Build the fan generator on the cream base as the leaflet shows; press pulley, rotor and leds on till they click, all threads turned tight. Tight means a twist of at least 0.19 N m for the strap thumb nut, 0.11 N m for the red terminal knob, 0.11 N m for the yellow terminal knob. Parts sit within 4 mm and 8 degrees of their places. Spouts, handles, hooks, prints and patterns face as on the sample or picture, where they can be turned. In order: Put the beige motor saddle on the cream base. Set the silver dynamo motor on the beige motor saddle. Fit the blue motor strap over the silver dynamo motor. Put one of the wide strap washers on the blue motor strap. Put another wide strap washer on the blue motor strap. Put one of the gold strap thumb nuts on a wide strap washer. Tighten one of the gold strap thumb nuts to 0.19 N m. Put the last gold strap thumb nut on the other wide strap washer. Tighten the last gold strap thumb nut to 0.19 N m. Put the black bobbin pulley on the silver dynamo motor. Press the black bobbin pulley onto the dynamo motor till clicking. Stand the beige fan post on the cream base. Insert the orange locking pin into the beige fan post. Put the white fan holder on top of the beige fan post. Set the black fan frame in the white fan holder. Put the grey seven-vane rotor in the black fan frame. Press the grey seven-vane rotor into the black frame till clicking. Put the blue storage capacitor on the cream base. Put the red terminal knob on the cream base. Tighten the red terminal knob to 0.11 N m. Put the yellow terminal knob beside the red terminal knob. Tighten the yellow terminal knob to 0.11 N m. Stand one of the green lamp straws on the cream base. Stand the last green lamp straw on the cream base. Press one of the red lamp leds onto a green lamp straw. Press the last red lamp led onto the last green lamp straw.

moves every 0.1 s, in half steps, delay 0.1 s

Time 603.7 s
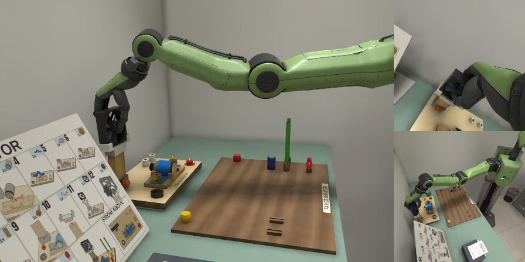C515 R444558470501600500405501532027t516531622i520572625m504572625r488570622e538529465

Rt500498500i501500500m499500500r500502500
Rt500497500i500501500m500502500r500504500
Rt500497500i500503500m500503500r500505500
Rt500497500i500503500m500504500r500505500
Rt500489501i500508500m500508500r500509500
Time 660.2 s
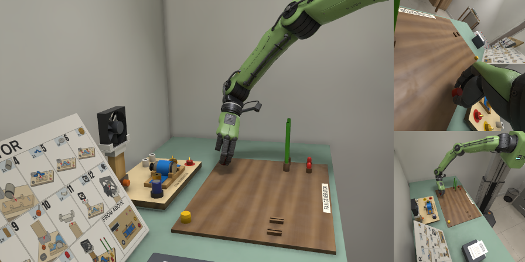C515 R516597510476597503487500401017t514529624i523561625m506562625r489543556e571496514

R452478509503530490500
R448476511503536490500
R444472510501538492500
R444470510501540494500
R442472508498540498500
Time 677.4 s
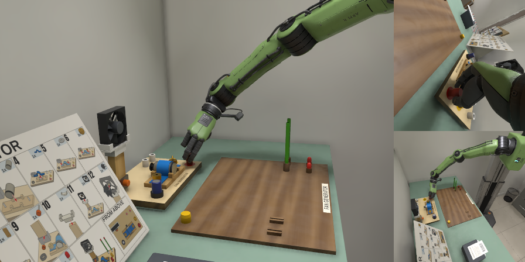C515 R490595514455588515468500405021t515527624i524562626m506563625r490540566e568506509

R494498499489540478500t502520495i499493497m500492497r500500497
R494498499485550476500t502518495i498492497
R494496499483558477500t502515496r500500497
R494496499483562479500t502511497i499493498m499494498r500500497
R494498501480564483500
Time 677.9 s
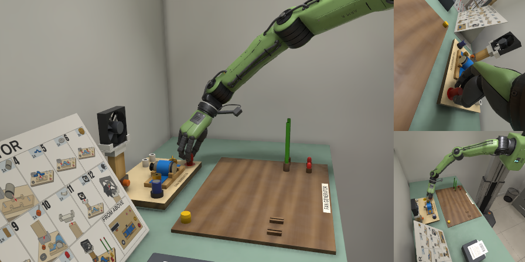C515 R490595515480596518432500427017t514530624i523562625m507563625r490540562e565500509

R496498501478564485500t502514496i499492498m499493498r500500497
R495498503476564486500t502512497i499494498m500495498
R495498503475564488500i499493498r500501497
R497498504479564493500
R500498502482564496500t503513496
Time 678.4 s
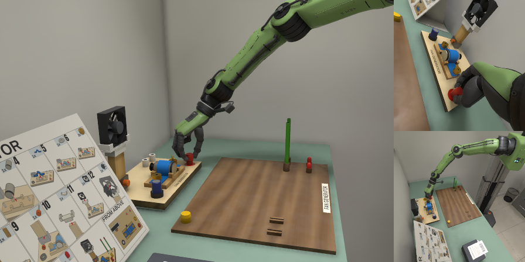C515 R489595515499600503403500476017t514530624i524562625m506562624r490541558e563496509

R500498502486562500500t503512497r500501499
R500498502488560502500t503514496i498492497m500495498
R502498502483562506500t502512497i498493498m500496499r500501499
R502498502475562507500t502513497r500502499
R504498503475556509500t502515495i499492497m500495498
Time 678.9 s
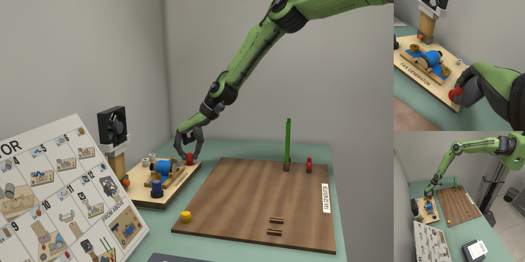C515 R489595515496599489405499530017t515530624i523562625m506562624r490542556e561491509

R504500503478550511500t502513496
R504500503482540510500t503515495i499491497
R502498500487530508500t503517495i498491497m500494498
R502498500493516505500t503515496m500495499
Rt503517495m500494499
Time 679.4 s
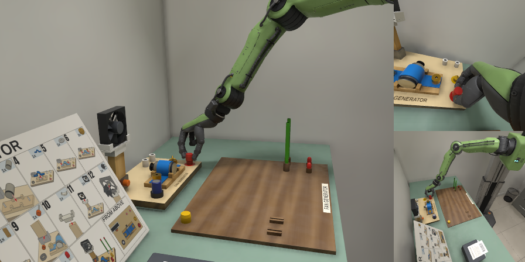C515 R490595515482596477422500562017t514530624i524563625m506562624r490543555e561490509

R500498500i498490496
Rm499494498
Rt502513496i499492497m500495498
Rt501505499i500497500m500498500
Rt500499500i500501500m501501500
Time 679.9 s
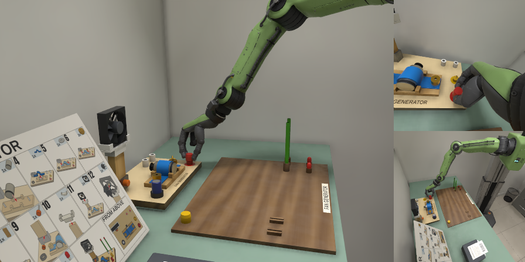C515 R490595515481596477422500563017t514530624i524563625m506562624r490543555e561490509

R502498498500498500500t500498500i500502500m500503500
Rt500497500i500503500m500504500
R500500498503490496500t500496500i500504500m500505500
R498500500507482495500t500495500i500505500m500505501r500498504
R496498499513470492500t501497500m500504501r500497506
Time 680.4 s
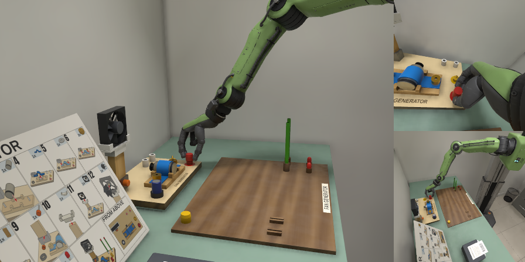C515 R490595515485596479418500558028t514525624i524568626m506567625r490543556e561490508

R496498497518462490500r500498507
R497498495521452491500r500499506
R497500495525444491500m500501500r500500504
R499500496523438493500r500500503
R499498496517438494500
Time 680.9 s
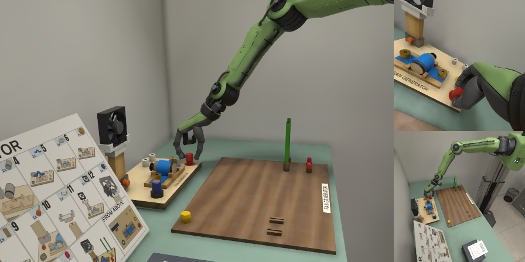C515 R489595515498600493403500523031t515524624i524570626m506570625r490541565e561492508

R500498498512438500500
R502500498512438504500
R503500496517436506500
R503500496523434507500
R503500496525434510500
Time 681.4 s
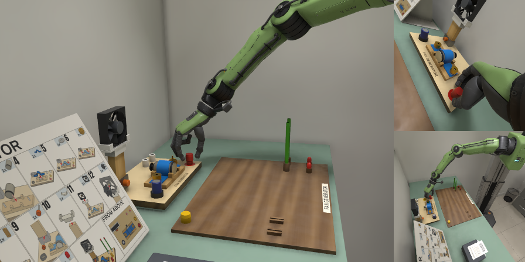C515 R489595515497600506406499467032t515523624i524570626m506570625r490541566e564497509

R505502497522434513500
R505500497522436517500
R506500499520436519500
R506500501519438523500
R508502501517442525500
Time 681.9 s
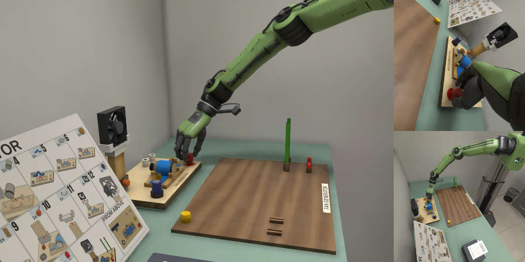C515 R490595515476595518439500421032t515523624i524570626m506570625r490541566e566502509

R506502499513452524500
R506502501509462521500
R504500501508472517500
R504500501506480513500t500504500i500495500m500495500
R502500500503490506500t500505500i500494500
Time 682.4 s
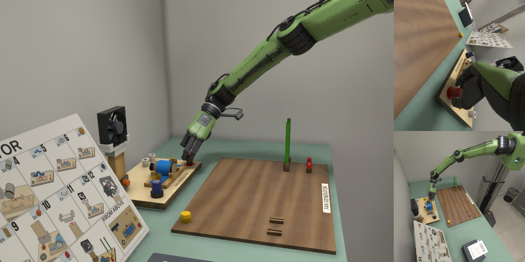C515 R490595515453587514471500404032t515524624i524570626m506570625r490541566e568508508

Rt500505500i500494500m500495500
Rt500504500i500494500m500495500
R500498500500502498500t500504500i500494500m500495500
R500498500499506496500t500499500i500499500m500497500
R498498500497514492500t500507498i499496498m500497498r500500499
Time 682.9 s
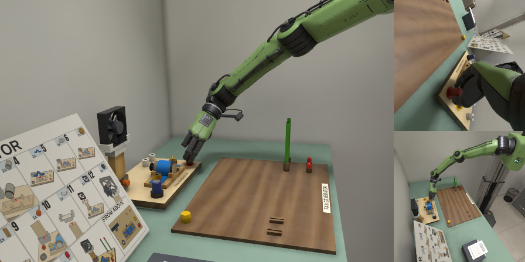C515 R490595515451586514473500404020t515528625i524563626m507563626r490541566e568507508

R496500499494522487500t501514496i498493497m499494497r500500497
R496498499492530483500t501517495i498492497m499493496
R494496499489542478500r500500497
R494496499487552476500i499492498r500500497
R494496499483558477500t502517495i499491498m500492498
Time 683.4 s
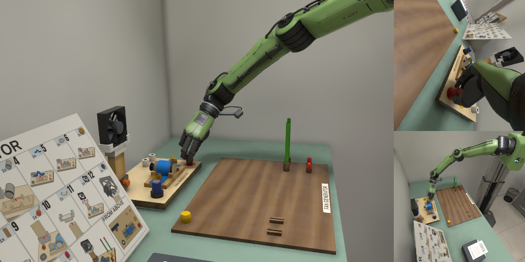C515 R490595515469593518448499414017t515530624i524562625m506563625r490541562e566503509

R496496501483562479500i499490497m500492497r500500497
R496496501480564481500
R496498501478564485500t501512497i498493498m500495498r500501497
R497498504475564488500t501514496i498493498m500494498r500501497
R497496504475566490500t501512497i498494498m500495499
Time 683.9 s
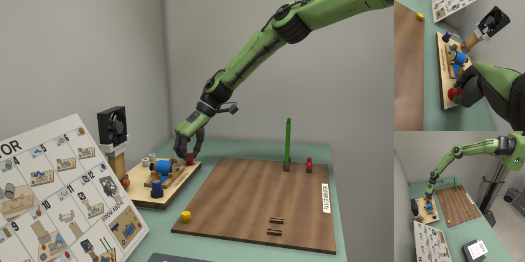C515 R489595515496600508409499460016t515530624i524562626m506562625r490542558e564498509

R497498504481564491500r500501498
R499498504485564494500t501514496i499492497m500494498
R500498502488562498500t501512496m500495498r500501499
R502498502488560502500t501514496
R504498503483560506500t502516495i498492497m500494498
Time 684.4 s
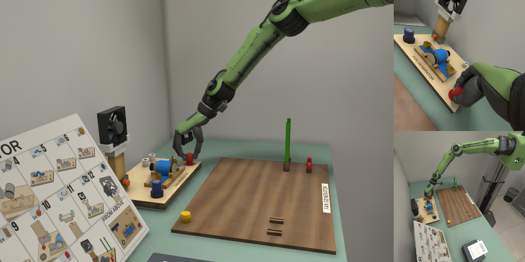C515 R489595515500600496400501509016t514530624i524561625m506562625r490543555e561492509

R503498505477562509500t503518494i498491497m500493497
R503498505474558511500t502515496i498492498m500494498
R504498503476550511500t502512497i498493498m500495499
R504498503481538509500t502514496i498492497m500495498
R504498503487528508500t503516495i498491497m500493498
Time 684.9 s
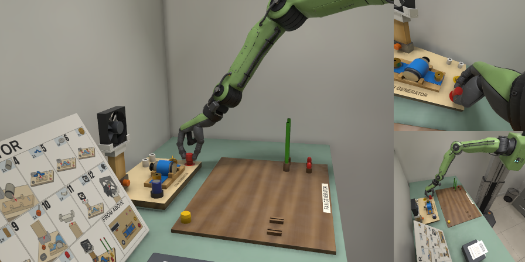C515 R490595515485597479418500557017t514530624i524562626m506562625r490543555e561490509

R504498503493516505500t504518494i498490496m500492497
R502498500m500493497
hold
R502498500498500500500
hold
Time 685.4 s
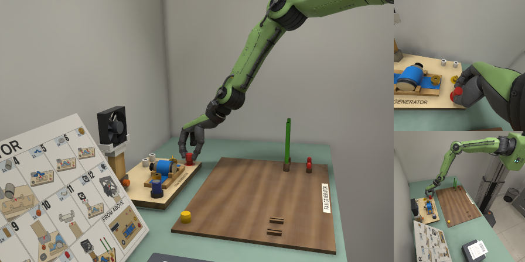C515 R490595515481596477422500563016t514531624i524562625m506562625r490543555e561490509

hold
Rt503513496i498492497m500494498
R502498498500498500500t501504499i499497499m500498499
Rt500499500i500501500m500501500
R500498498500498500500t500498500i500502500m500502500
R500498500504490499500t500497500i500503500m500504500
R500500500509482495500t500496500i500504500m500504500
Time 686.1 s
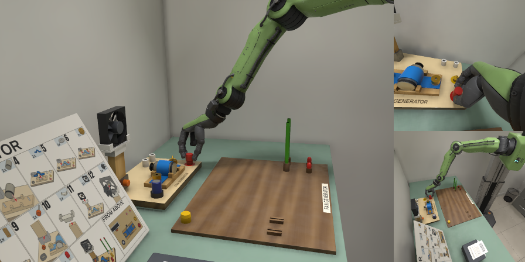C515 R490595515483596478421500561022t514528624i525565626m506565625r490543555e561490509

R498500498511472491500t501495500i500506500m500505500r500498505
R496498497516462490500i499504500r500499505
R497498495522450489500r500499505
R497498495525442491500r500499506
R497500495523440493500
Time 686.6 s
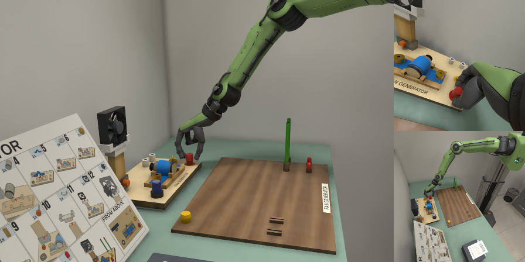C515 R490595515496599488406500533031t515524624i524570626m506570625r490541561e561491508

R498500498519438495500m501501501r500499504
R500500498514436498500
R500500498512438502500
R503500496515436506500
R503500496521434509500
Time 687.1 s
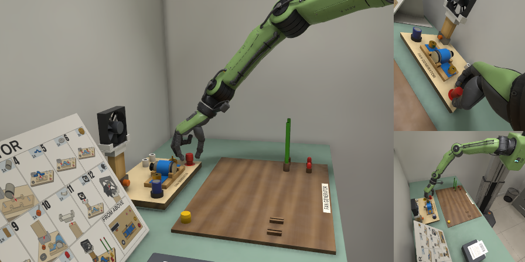C515 R490595515499600504404500472032t515523624i524570626m507571626r490540566e564497509

R503500496523434511500
R505500497522436513500
R505500497522436517500
R506500499522436519500
R508502501519438523500
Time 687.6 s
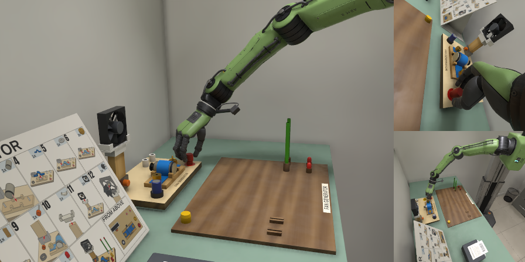C515 R490595515481597517431500428032t515523624i524570626m507571626r490540566e566501509

R508502499517442525500
R506502499513452524500
R504500501511462522500
R504500501508472517500
R504500501504480513500t500504500i500495500m500495500
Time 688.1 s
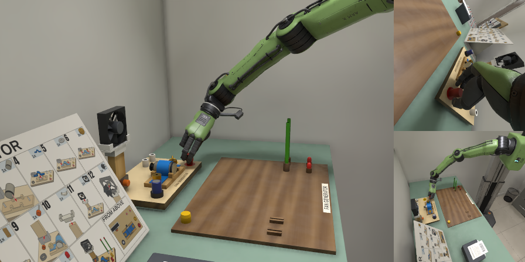C515 R490595515455588515468500405032t515523624i524570626m507571626r490540566e568507508

R502500500503490506500t500505500i500494500m500494500
Ri500494499m500494499
Rt500504500i500494499m500494499
R500500500498502498500t500504500i500495500m500494500
R500498500497508495500t500499500m499500500
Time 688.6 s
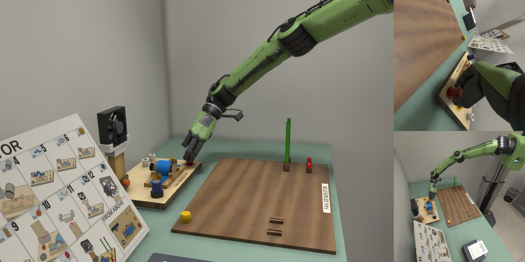C515 R490595515451586514474501403020t515528624i524563625m507564625r490540566e568508508

R500498500497514492500t501506498i499499499m499498498
R498500500496522487500t501514496i499496498m499495497r500500497
R496498499492530483500t502516495i499495497m500493497
R494498499489540478500t501511497i499495498m500494498r500500497
R494496499487550476500t501511497m500493498r500500497
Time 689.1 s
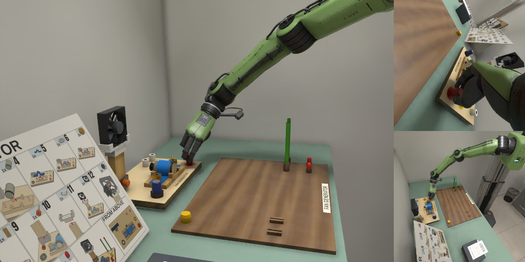C515 R490595515463591517457500410017t515530624i524562625m506563625r490540563e567504509

R494496499483558475500i499495499
R494496501481562479500r500500497
R496498501480564483500
R496498501480564485500m500494498r500501497
R497498504478564487500
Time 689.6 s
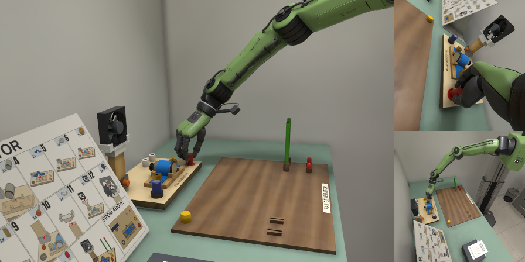C515 R490595515490599514417500444017t515530624i523562625m506563625r490540559e564498509

R497498504475564490500
R499500504479564493500r500501499
R499498504484562496500
R502498502488562498500
R502498502488562502500t500512497i499495498r499501499
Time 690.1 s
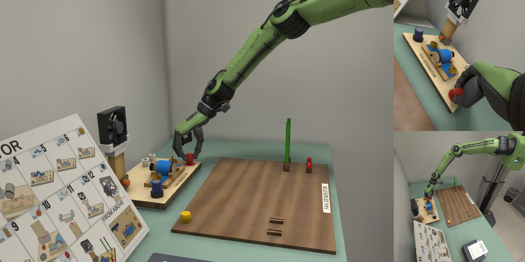C515 R489595515501600498400501497017t515530624i523562625m506563625r490542557e562493509

R504498503481562505500
R505498505475562509500t500513496m500493498
R505500505474558511500i499494498
R506500503476550511500
R506500503482538510500t501514496i499493498
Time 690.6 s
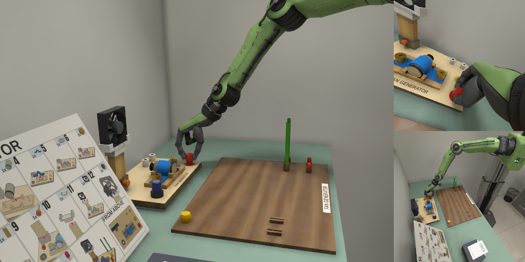C515 R489595515488597481415499552017t515530624i524562625m507563625r489543556e561490508

R506500503487528508500t501515495m499492497
R504500501491516505500t501516495i499492497
R504498501
hold
hold
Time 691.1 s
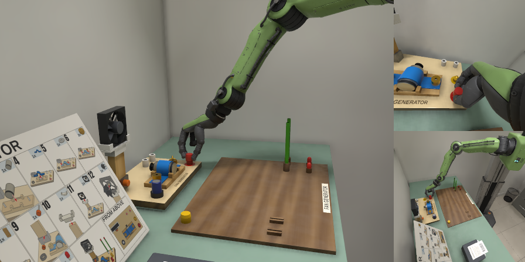C515 R490595515481595477423500563017t515531624i524562625m506563624r489543556e561490509

Rt501512497i498494498m500494498
R502498498t500504499i499498499m500498499
R502498498500498500500t500499500i500501500m500501500
R502498498500496500500t500498500i500502500m500502500
R500500500505490497500t500497500i500503500m500503500
R498500500507482495500t500496500i500504500m500504500
R496500497513470492500t500496500i500505500m500504500r500498504
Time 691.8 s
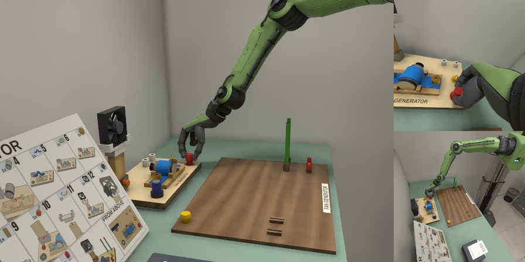C515 R490595515484596479418500558024t514527624i524566625m506567625r489543556e561491509

R496498497518462490500t501497500r501498506
R497498495522452489500t501498500r501498508
R497498495525444491500
R497500495525438493500i499500500r500500504
R499500496521436495500m500501500
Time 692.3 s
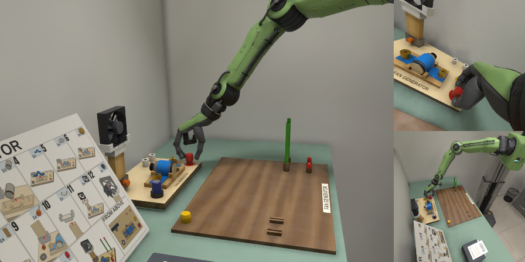C515 R490595515498600492403499523031t515524624i524570625m506569625r490540564e561492509

R498500498514436498500
R500500498510438501500
R502500498515438506500
R503500496521436509500
R505500497525434512500
